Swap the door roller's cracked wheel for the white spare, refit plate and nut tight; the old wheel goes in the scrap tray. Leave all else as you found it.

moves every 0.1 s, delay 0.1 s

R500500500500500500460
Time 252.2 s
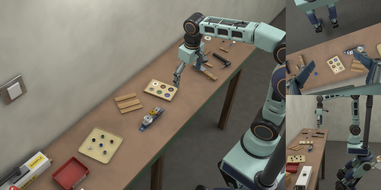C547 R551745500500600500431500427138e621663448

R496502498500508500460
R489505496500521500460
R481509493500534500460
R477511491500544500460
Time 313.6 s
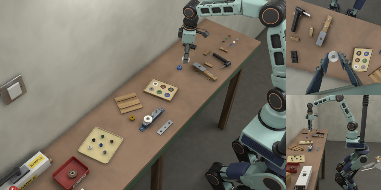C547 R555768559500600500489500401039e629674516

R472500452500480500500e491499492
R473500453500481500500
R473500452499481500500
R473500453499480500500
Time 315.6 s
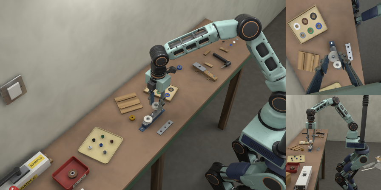C547 R518777490499600499577500436039e602683507

R501508499
R501508499500499500500
R500509500
R500510500
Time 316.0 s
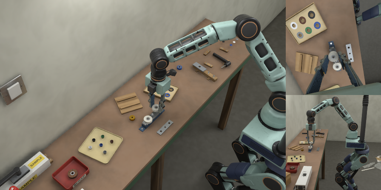C547 R518780489499600499577500436039e601684507

R500511500
R499512500e497505505
R499510500
R499506500
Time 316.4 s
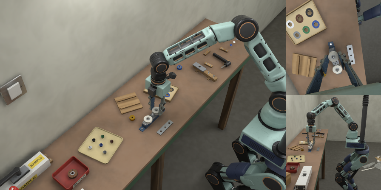C547 R518785489499600499577500437039e600686508

hold
hold
R500502500500500500510
hold
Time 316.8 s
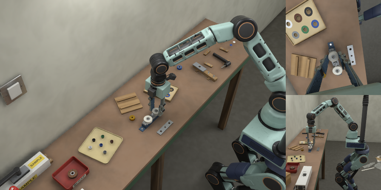C547 R518786489499600499577500437039e599686509

hold
hold
hold
hold
R500487500
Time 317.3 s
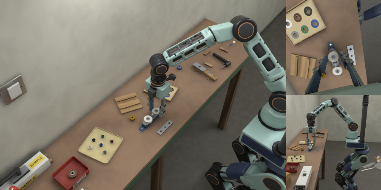C547 R518787489499600499577500437049e599686509

R501475498
R507471487
R514477473500501499500
R519487463
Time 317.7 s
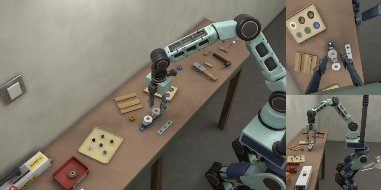C547 R519778487499600499577500437049e603683507

R520497462501501499500
R514507473
R507513485
R503510495
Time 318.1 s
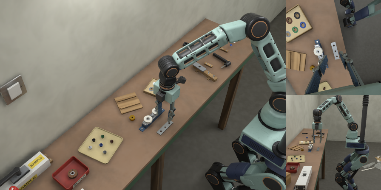C547 R527776474500600500577500436049e606678500

hold
hold
hold
R499509500
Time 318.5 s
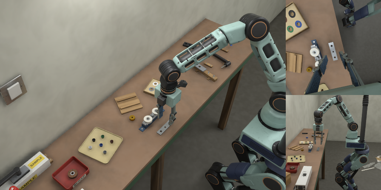C547 R528779471500600500577500436049e606678500

R500519500
R500526501
R500528501
R500523500
